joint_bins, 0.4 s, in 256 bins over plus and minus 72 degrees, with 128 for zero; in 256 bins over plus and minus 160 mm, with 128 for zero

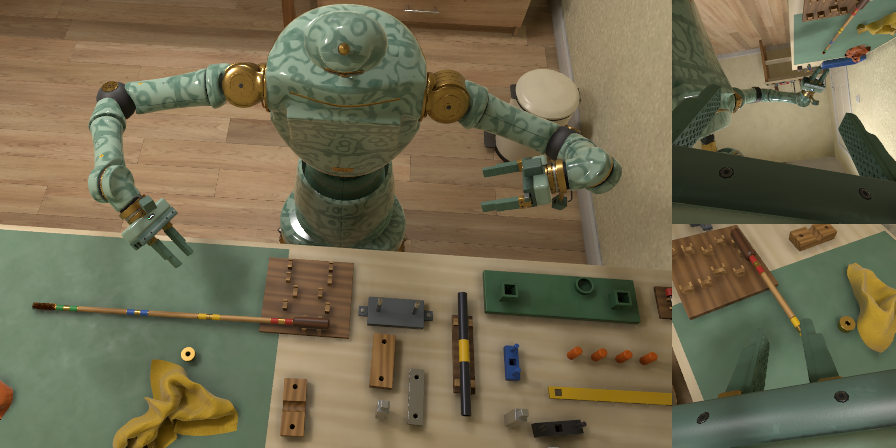R joints 64 83 -34 108 -78 67 -77, 556 -330 164, 48 66 -57, 88 -38 30, 30. L joints 41 71 18 109 -76 118 -105, 401 318 272, 1 -91 -42, 93 -15 35, 110. Torso joints 162. Base. Camera 1042 39 1295, -46 -3 -89, -7 100 0

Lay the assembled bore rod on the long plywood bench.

124 146 130 145 138 104 143 70 128 128 128 128 128 128 128 255 128 128 128 128
